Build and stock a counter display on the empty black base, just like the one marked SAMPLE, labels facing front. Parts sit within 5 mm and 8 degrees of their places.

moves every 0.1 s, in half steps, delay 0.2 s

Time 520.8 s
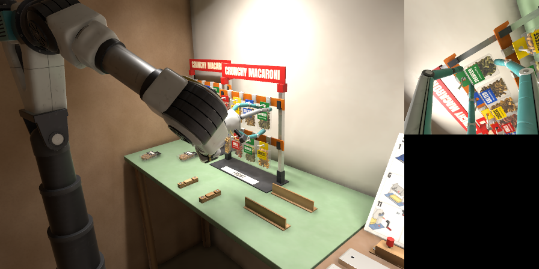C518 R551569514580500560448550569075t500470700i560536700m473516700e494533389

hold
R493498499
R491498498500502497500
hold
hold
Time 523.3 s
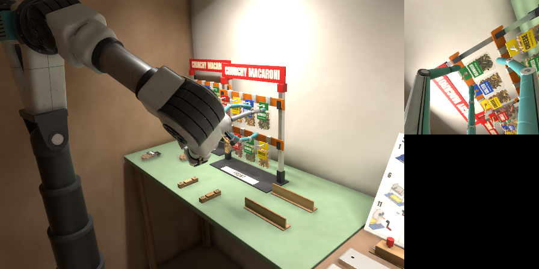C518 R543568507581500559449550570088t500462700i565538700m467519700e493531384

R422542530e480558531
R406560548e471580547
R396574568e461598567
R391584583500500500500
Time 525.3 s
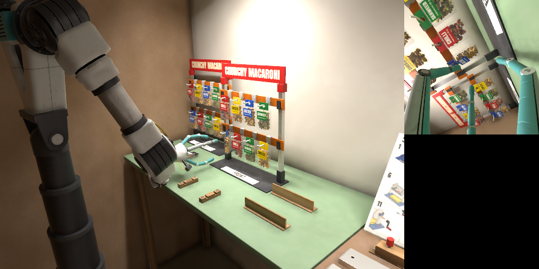C518 R502612558580500559449550570088t500462700i565538700m467519700e463572438

hold
R509498508
R522498514
R529496518
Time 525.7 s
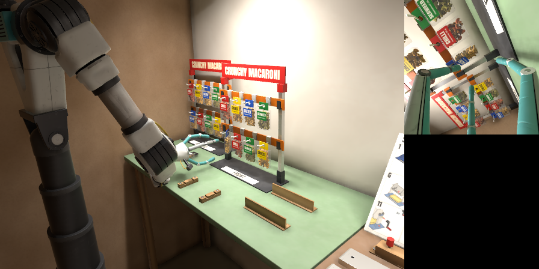C518 R503612559580500559448550570088t500462700i565538700m467519700e463572439

R528498514
R522496506
R514498496
R511498488
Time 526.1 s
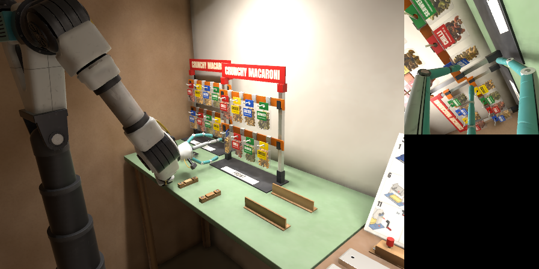C518 R507612562580500560448550570088t500462700i565538700m467519700e464571441

R508498485
R506498487
R508496488
R509496490
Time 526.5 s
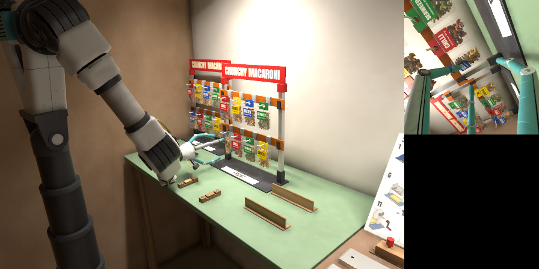C518 R509612560580500559448550570088t500462700i565538700m467519700e465571440

R511498491
R512498492
R511498494
R505496491
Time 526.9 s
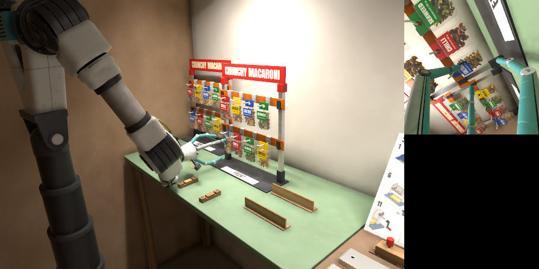C518 R511612558580500560448550570088t500462700i565538700m467519700e466570438

R498496487
R493490483
R495482479
R500472479
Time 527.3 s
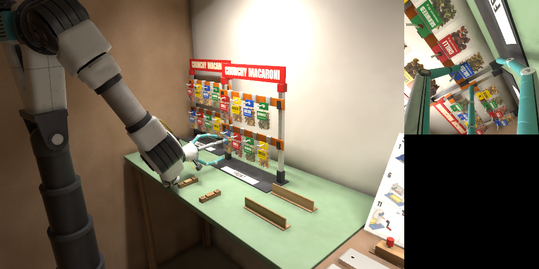C518 R512612557580500560448550570088t500462700i565538700m467519700e467570437

R505470480
R505474486
hold
hold
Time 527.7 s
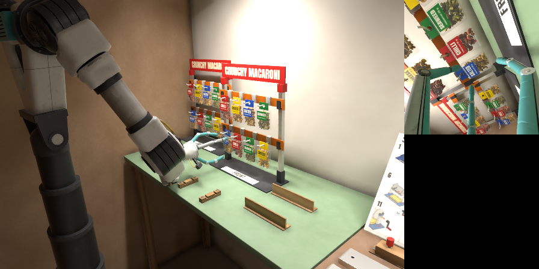C518 R513609554580500560448550570088t500462700i565538700m467519700e469569432

hold
hold
R499498504500510500500e494504519
R499498510500518500500e477510538
R498498517500526500500e463516556
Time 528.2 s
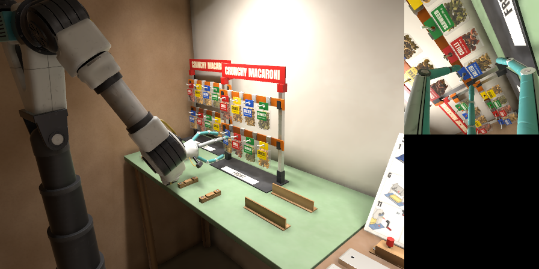C518 R513607553580500559448550570088t500462700i565538700m467519700e470569431

R498498520500530500500
R502498518500526500500
R508496515500520500500
R513496512
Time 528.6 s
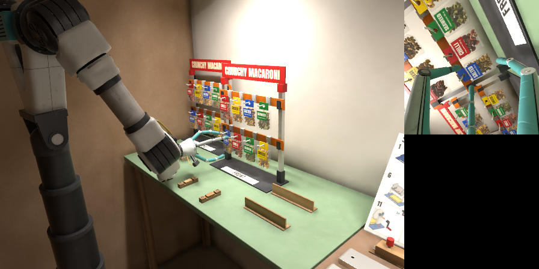C518 R514608555588500548458550576088t500462700i565538700m467519700e465571438

R516496509
R519498509
R519498509
hold
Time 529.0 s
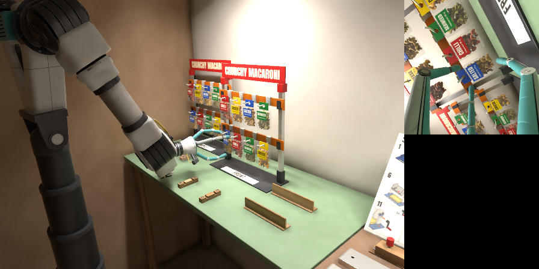C518 R516607556591500542463550579088t500462700i565538700m467519700e462572444

hold
hold
hold
R499498501500502500500
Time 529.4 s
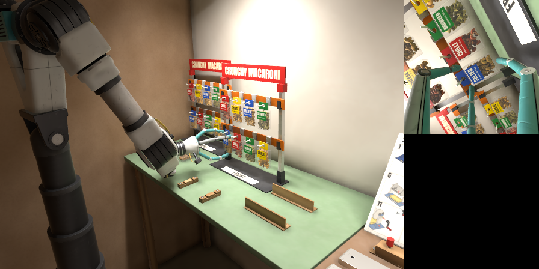C518 R519608557591500542463550579088t500462700i565538700m467519700e462571445

R499498504
hold
hold
hold
hold
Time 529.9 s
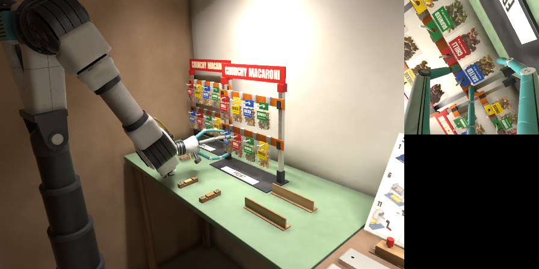C518 R519608558591501542464549579088t500462700i565538700m467519700e462571446

Rt500507500i493496501m506497500
hold
Rt500507500i494496501m506497500
Rt500508499i496497500m507497499
Rt500509498i495497500m508496499
Rt500509498i495496500m508496498
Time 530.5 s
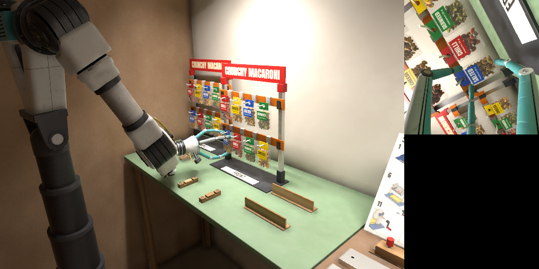C518 R519608558591501542464549579078t500467700i560535700m471517700e462571446

Rt500509498i493495501m509496498
Ri492494501
hold
hold
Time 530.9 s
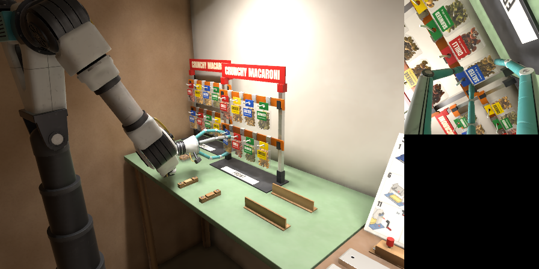C518 R519607558591500542464549579075t500470700i560535700m472516700e462571446

R499496499500496500500
R498496496499492499500
R498496493499486499500
R500496492499482499500
R500496492499480499500
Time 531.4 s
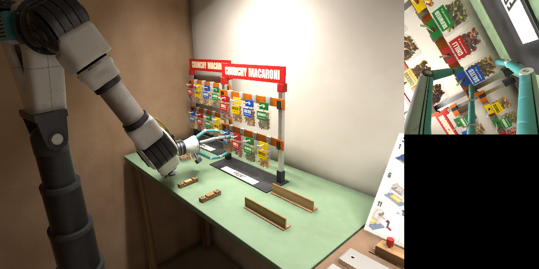C518 R519607558590500544462550578075t500470700i560535700m473516700e463571445

R500496492499480499500
R500496492499480499500
R500496492497480500500
R498498493497482500500
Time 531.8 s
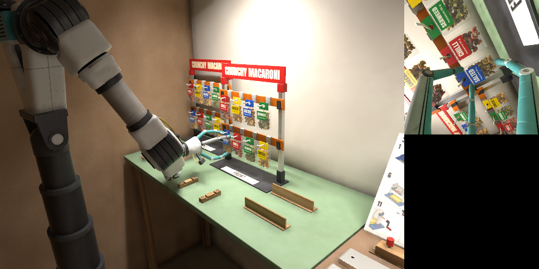C518 R519607557585500553454551573075t500471699i561535700m473517700e467569439

R498500493499484499500
R498500496499490499500
hold
hold
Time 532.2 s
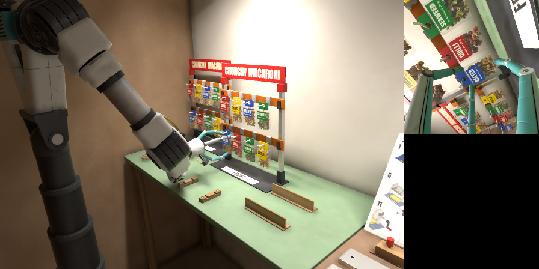C518 R519607556580501560448551568075t500471700i561535700m473517700e472567434

hold
Rt500494500i504502500m495503500
Ri505503500m494504500
Rt500493500i506503499m494504500
Rt500493500
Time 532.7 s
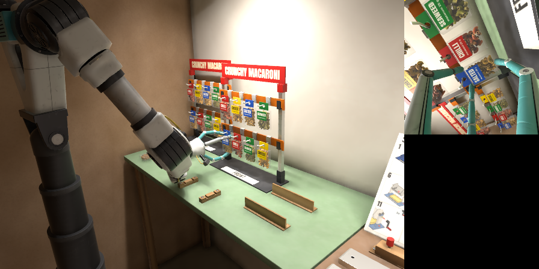C518 R519607556579501562447552567076t500470699i561535700m472517700e473567433

Rt500496500i501500500m500499500
Rt500499500i499500500
Rt500501500
hold
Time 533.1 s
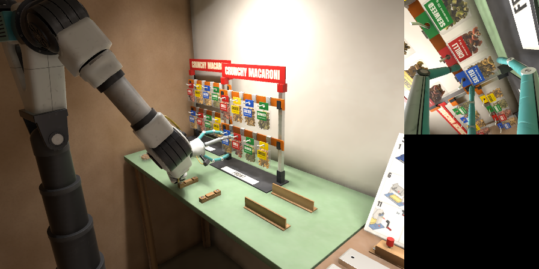C518 R519608556579501562447552567091t500461699i567538699m467520700e473567433

Rt500501500
hold
hold
R482498490
R469498478
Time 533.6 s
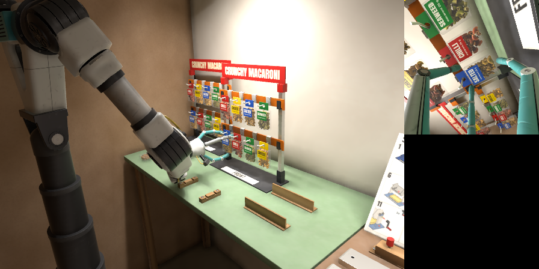C518 R519607556579501562447552567089t500462700i566538699m467519700e473567433

R456496469
R451494465
R440490460
R427488453e488506460
